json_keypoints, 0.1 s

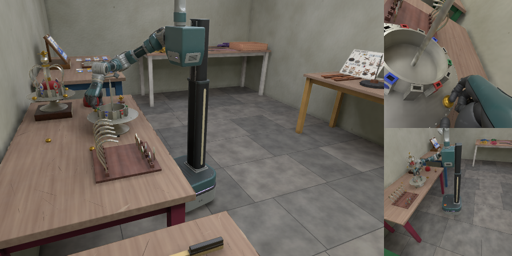R 572 -13 828, 1 0 -100, 67 74 1, 17, tips 17 24 107, 17 69 107, 6 44 73, -10 41 63, -21 39 56. Base. Camera 910 1366 1308, -53 -75 -40, -82 57 3
{"arm": {"points": [571.0, -13.7, 947.7, 559.5, -27.0, 827.6, 584.3, 0.3, 827.8], "thumb": [17.1, 24.3, 106.5], "index": [17.2, 68.9, 106.7], "middle": [6.1, 43.5, 73.2], "ring": [-9.9, 40.9, 63.3], "little": [-21.5, 39.2, 56.4]}, "base": [0.0, 0.0, 0.000]}

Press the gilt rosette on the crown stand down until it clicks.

{"arm": {"points": [570.4, -13.8, 942.3, 558.4, -27.5, 822.2, 583.4, 0.1, 822.3], "thumb": [16.7, 24.9, 106.9], "index": [17.2, 69.4, 107.2], "middle": [6.1, 43.8, 73.5], "ring": [-9.9, 40.8, 65.3], "little": [-21.5, 39.3, 58.2]}, "base": [-0.2, 0.0, 0.000]}
